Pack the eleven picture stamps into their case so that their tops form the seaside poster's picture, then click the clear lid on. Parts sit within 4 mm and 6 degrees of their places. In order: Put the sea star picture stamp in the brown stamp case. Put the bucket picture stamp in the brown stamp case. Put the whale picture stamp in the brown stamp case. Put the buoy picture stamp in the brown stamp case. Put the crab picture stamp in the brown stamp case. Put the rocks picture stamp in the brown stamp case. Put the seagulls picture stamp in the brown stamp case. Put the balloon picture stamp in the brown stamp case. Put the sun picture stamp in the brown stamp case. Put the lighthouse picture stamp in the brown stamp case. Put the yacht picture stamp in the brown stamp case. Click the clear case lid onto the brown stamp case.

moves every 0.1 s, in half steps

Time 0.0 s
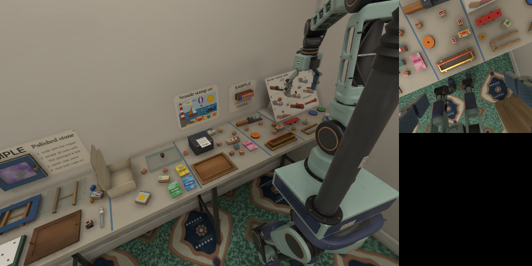C535 R615599466500600501595500530138e599501383

hold
B502497506
B506491521
B511485537
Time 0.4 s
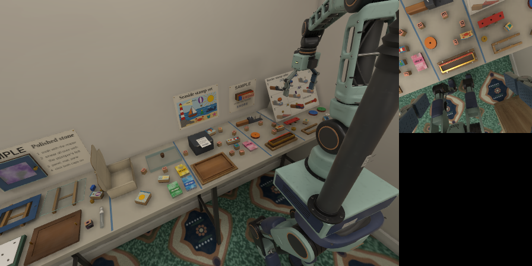C535 R612599468500600501594500534138e600501385

B513481545
B512483539
B507489525
hold
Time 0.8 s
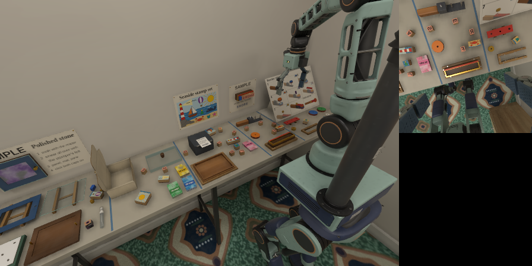C535 R606600475500600500590500543138e602501391

hold
hold
hold
hold
hold
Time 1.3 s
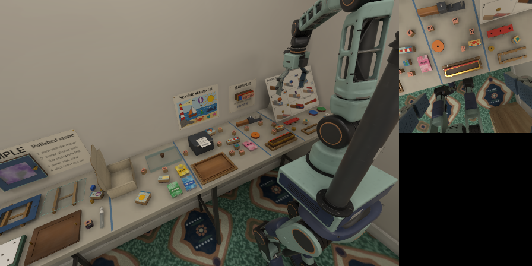C535 R606599474500600501590500543138e602501391

R482510505500502500500
R463520513502504501481
R435536524502508501500
R413546531502510501460
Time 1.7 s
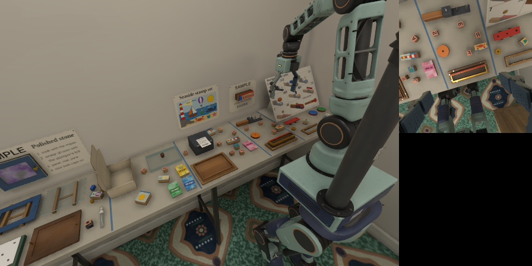C535 R598604477500600501592500540125e600501394

R398554535504512502460
R396556536504512502460
R395558537505512503460
R394560539505512503460
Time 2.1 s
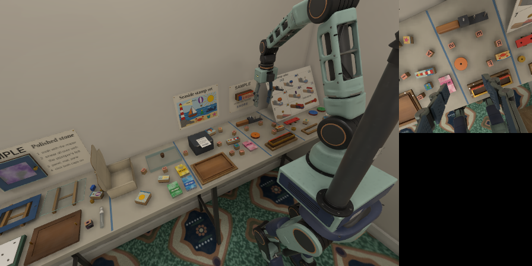C535 R576616485499600503595500532069e590506406

R395560537505512503469
R395562537505514503500
R399562537505514503500
R397564538504512502500
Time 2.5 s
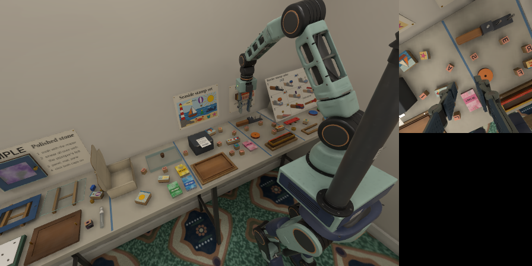C535 R553630493499600506598500522038e578515417

R397564538506510501500
R397568537506512501500
R402570537505512503500
R408570537505512503500
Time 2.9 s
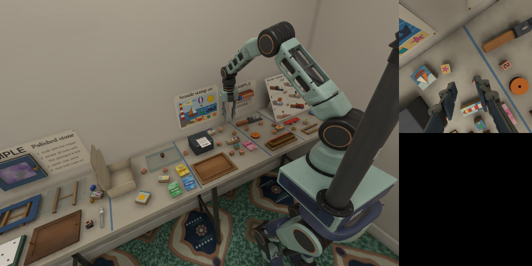C535 R529646502499600509599500512038e563530426

R425566530504508502500
R445556522504506502500
R470540516
R488522510
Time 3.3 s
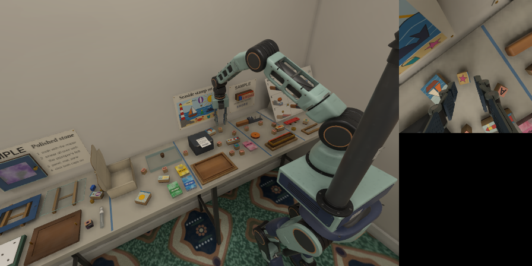C535 R518657506500599510600500508038e554543432

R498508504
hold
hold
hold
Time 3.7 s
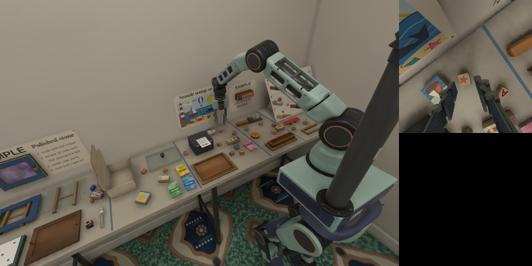C535 R518658506499599511600500508038e554544432

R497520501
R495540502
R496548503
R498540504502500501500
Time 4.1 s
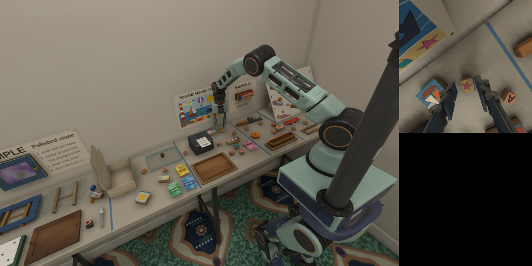C535 R518666507499599511600500508038e553548434

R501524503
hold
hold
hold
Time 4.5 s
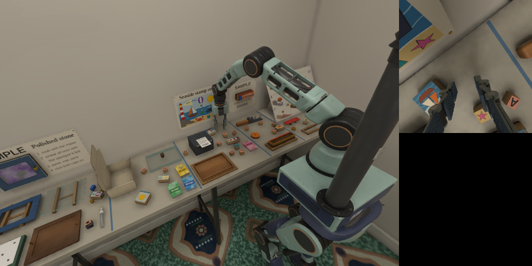C535 R518667507499599511600501508038e553549434

hold
hold
hold
R500486500
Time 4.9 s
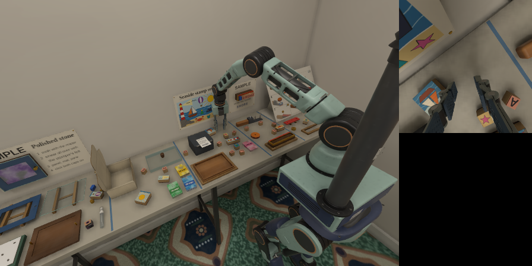C535 R518667507499599511600501508038e553549434

R501472498500504500500
R503466490497524501500
R507472481496544500500
R510480476496562500500
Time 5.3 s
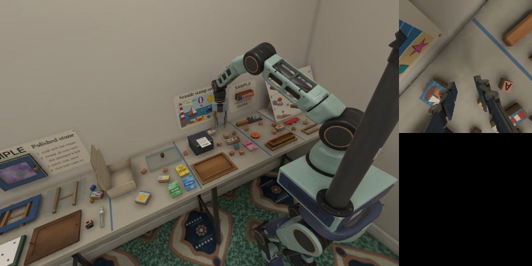C535 R519661504500600509599501486038e552545432

R510484471495574502500
R511488470492578503500
R511494470494578504500
R511498470494580504500
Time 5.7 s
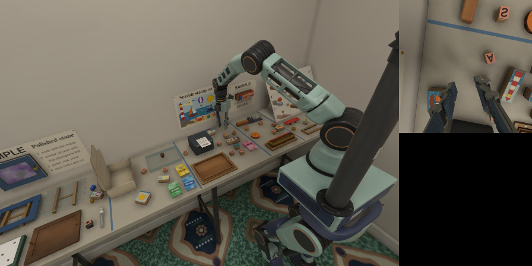C535 R521659498502600504574501433038e549543427

R511500472496578505500
R510504476496568503500e486496480
R507508481498552504500e486500484
R503512488499534502500e493502492
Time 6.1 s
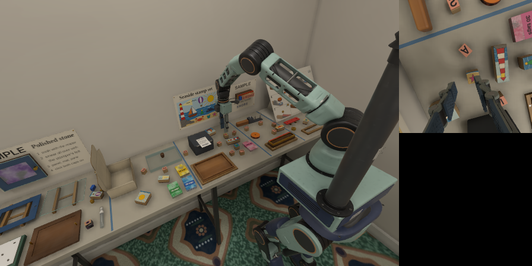C535 R523660493499600501536501407038e547542423

R503510495499516502500e496502498
R501506498500506500500e497502501
Re499502502
hold
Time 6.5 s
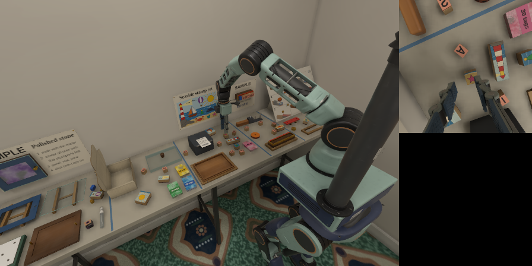C535 R523661493499600501531501405038e546542422

hold
R509510487500496500500
R514522476498492499500
R510530480
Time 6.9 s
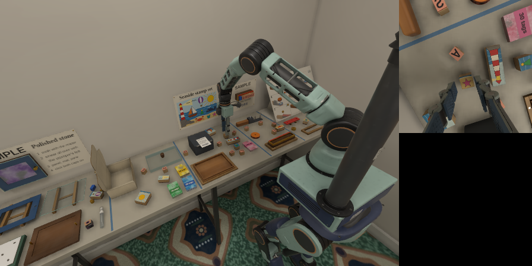C535 R525664489500600501535501406038e546541422

R504532493
R500522500
hold
hold
hold
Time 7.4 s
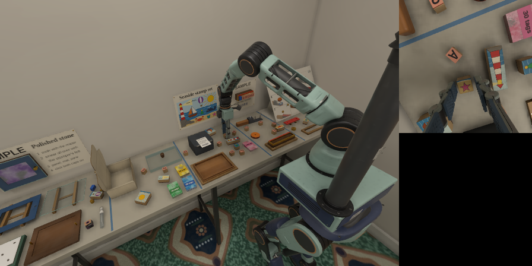C535 R525668489500600500535500406038e546543423

R500500500500500500483
hold
hold
hold
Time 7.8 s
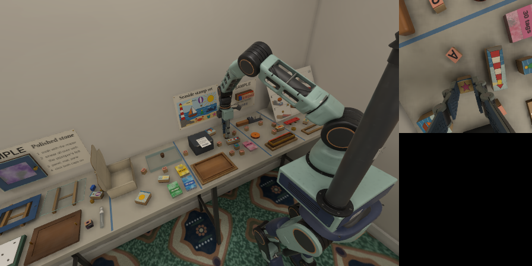C535 R525668489500600500535500406027e546543423

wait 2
R500496500
R500480500
R500460496500498500500
R500444482500486500500
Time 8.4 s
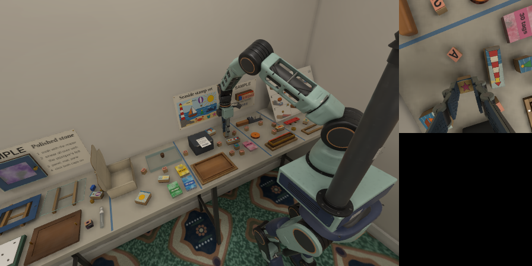C535 R525663489500600501535501406027e547541422

R499438462500470500500
R494448435500452500500
R494462412498438499500
R496478404498430499500
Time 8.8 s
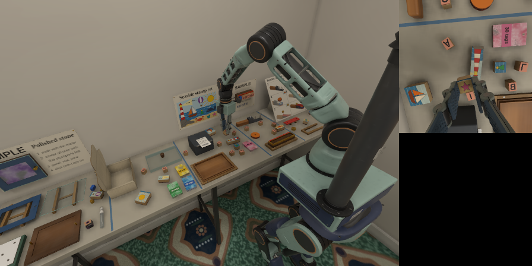C535 R524652476499600501564501423027e552528412

R496484404498428499500
R495490402499428497500
R494494399499428497500
R493498401498428499500
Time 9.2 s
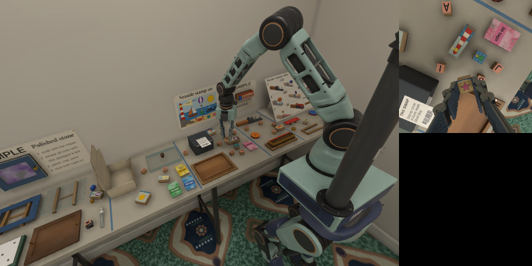C535 R522650454500600501595501469027e558518402

R496502404498430499500
R496510404498428499500
R494516408500432500500
R494524421500442500500
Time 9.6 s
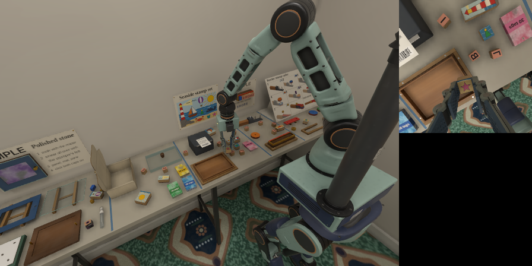C535 R521651436500600501599500515027e562513396

R497530438498454499500
R498528463497474501500
R499520484497490501500
R500510496
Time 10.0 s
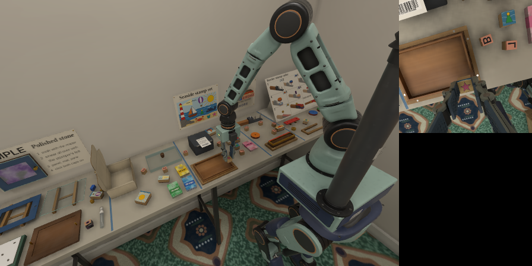C535 R521657424499600500590500543027e560514395

R500504500500500500500
hold
hold
R499506502
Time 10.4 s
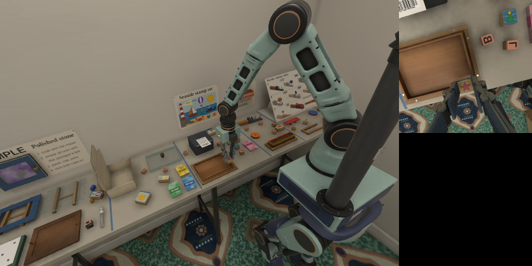C535 R521658424499600500590500543027e560514395

R500514500
R500526500
R500532500
R503530499
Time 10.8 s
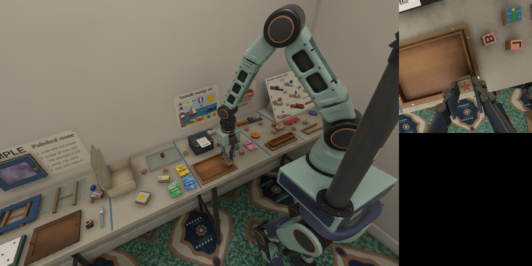C535 R520663424500600500590500543027e557517398

R505522498
R504514497
R503508499
hold
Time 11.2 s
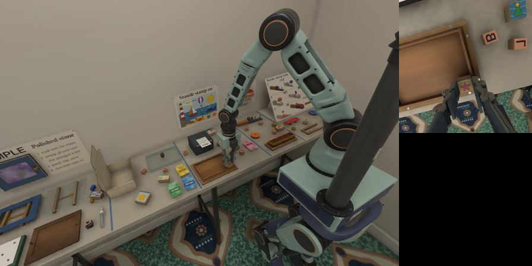C535 R521666424499600500590500543027e555519399

R500500500
hold
hold
R500500500500500500510
R500500500500500500507
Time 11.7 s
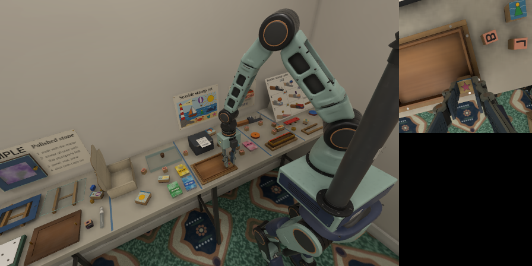C535 R521666424499600500590500543027e555519399

hold
hold
R500498500
R500486500
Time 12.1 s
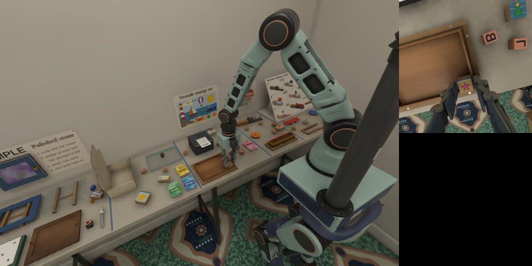C535 R521666424499600500590500543034e555519399

R504474502
R522466513500498500500
R544464528498496499500
R571470546498492499500
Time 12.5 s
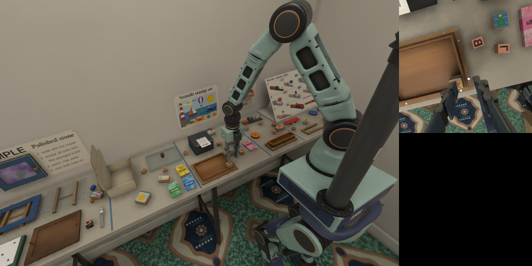C535 R526660427499600500590500544034e562514398

R593476559500490500504
R600480565500492500500
R602484565500492500500
R602488564501490498500
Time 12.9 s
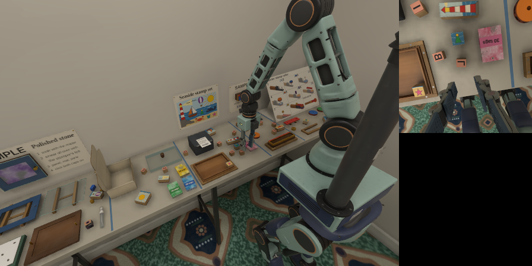C535 R550655442499600500586501551038e575510404

R604490565501490498500
R604494565501490498500
R604494569501490498500
R602494568501490498500
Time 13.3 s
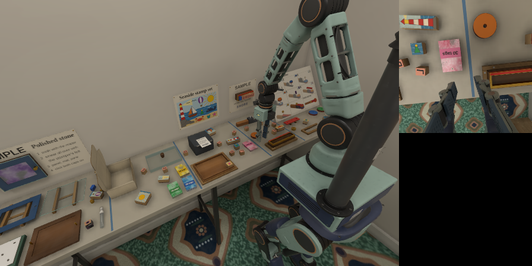C535 R573653456499600500582501557038e587509410

R603496566501490498500
R603498566501490498500
R604500565501492498500e536514536
R605500567501492498500
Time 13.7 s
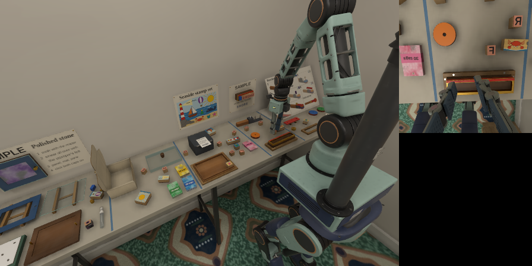C535 R593652469499600500578500562038e597511417

R603500566501490498500
R603502566501490498500
R603502566501490498500
R605504567501490498500
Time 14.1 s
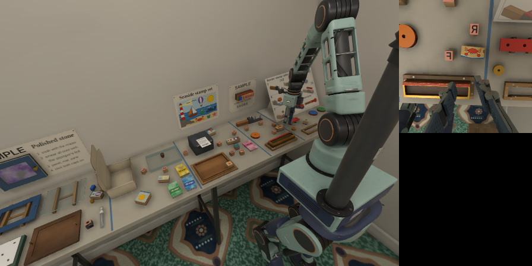C535 R618653485500600500573500569038e607516426

R605506567500490500500
R603508566502492501500
R603510566503492499500
R600514565503490499500
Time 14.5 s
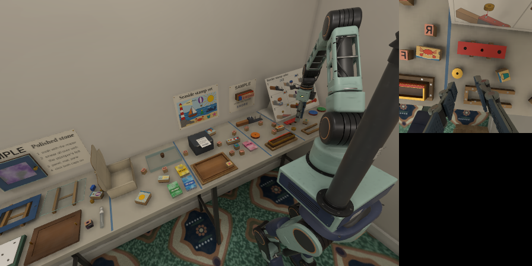C535 R641655499500600500568501574038e620525435

R596518563501490498500
R581522553501494498500
R559524538503496499500
R535520524
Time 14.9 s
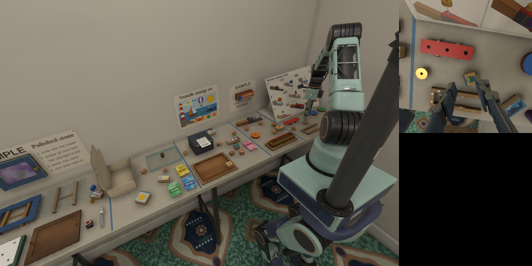C535 R656659508499600499564501577038e630537442

R517514511
R503508504501498498500
hold
R499500502501500498500
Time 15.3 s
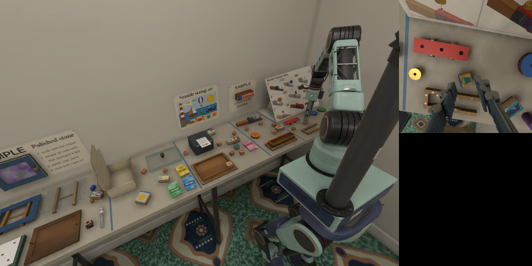C535 R658661510500600500563500577038e631540444

hold
R498502499
R498514499500502500500
R500526500502504501500
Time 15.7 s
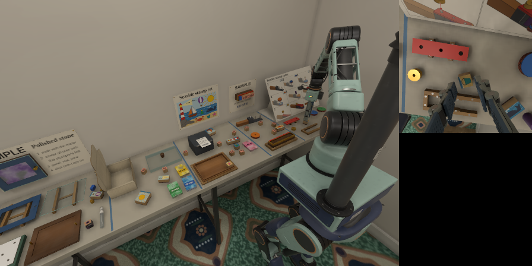C535 R658663510500600500564499577038e631540444

R499530502
R500526500
R500514500
hold
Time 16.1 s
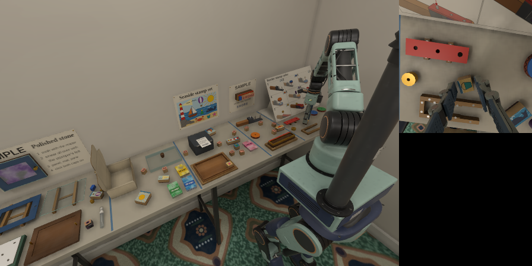C535 R658667510500600501565499576038e632543445

hold
hold
R500500500500500500483
hold
hold
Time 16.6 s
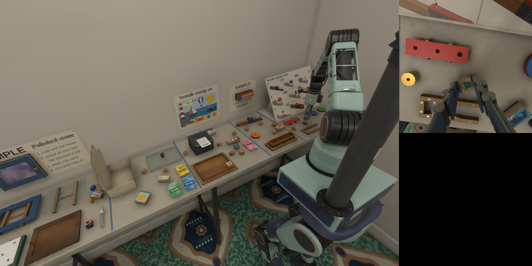C535 R658667510500600501565499576027e632543445

hold
R500496500
R500480500
R496462498
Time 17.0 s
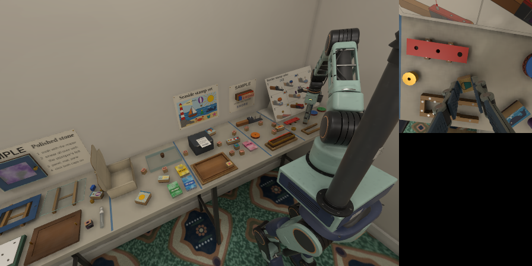C535 R658666510500600501565499576027e632542445

R478450487498508499500
R454448471498518499500
R425458452500530500500
R403470439499538502500
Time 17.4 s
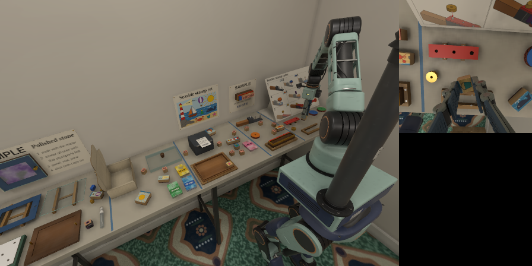C535 R649655504501600501574499567027e624530439

R393480432497542501500
R392484434497544501500
R392488434497544501500
R391490431497542501500
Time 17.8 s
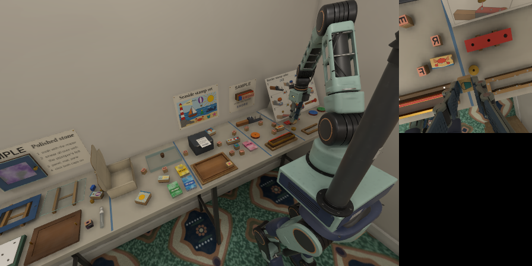C535 R625652490501600501592499540027e609519429

R391492431497542501500
R393492432498544499500
R393494432500544500500
R391496431499544502500
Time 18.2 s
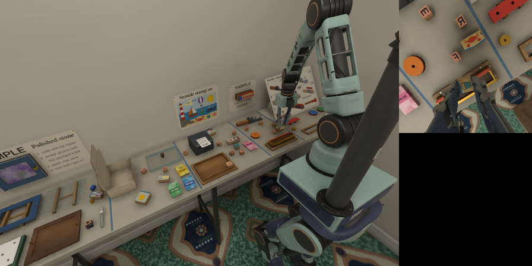C535 R601650475501600501600499509027e596512419

R391496431499544502500e443482452
R392496434499544502500e446486451
R392498434499544502500
R392500434499544502500
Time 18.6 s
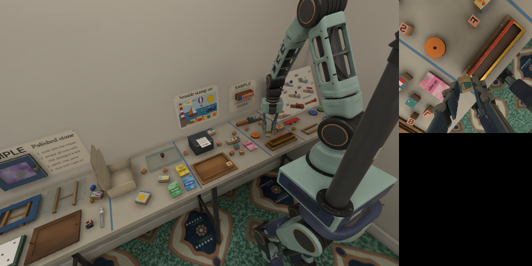C535 R578649460500600501597500476027e584509408

R393502432497544501500
R389502430498544499500
R390502433500542500500
R392504434501544503500
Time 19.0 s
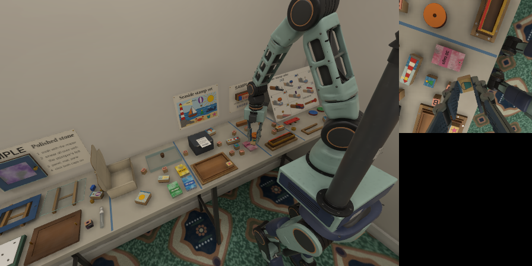C535 R554650446501600500584499446027e573508398

R392506434501544503500
R391508431499544502500
R393512432499544502500
R396516435499542502500
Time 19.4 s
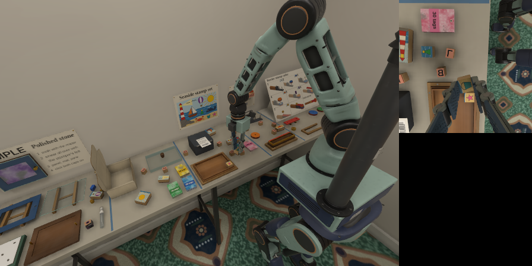C535 R533651433501600501566500425027e562511389

R411520445499536502500
R432522458499528502500
R459520475501518503500
R480516490501508503500
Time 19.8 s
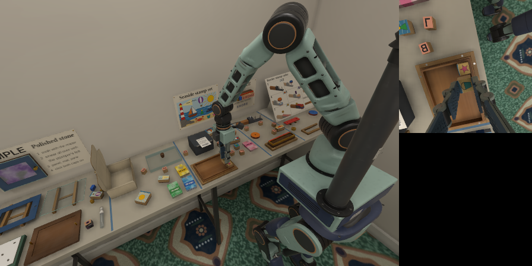C535 R515656422500600501545500410027e552516383

R495510497
hold
hold
hold
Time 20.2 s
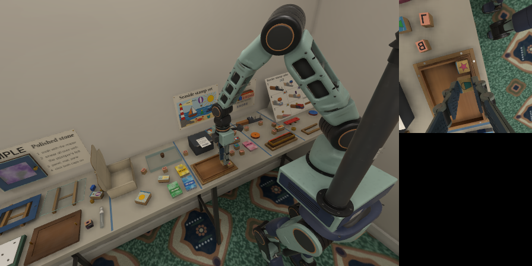C535 R514657421499600501544501410027e551517383

R500506500
R500514500498500499500
R500526500
R502532501
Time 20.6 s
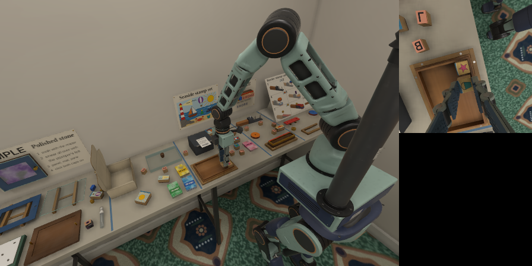C535 R514662421500600500543500410027e549519385

R504530500
R505522498
R504514497
R501508498
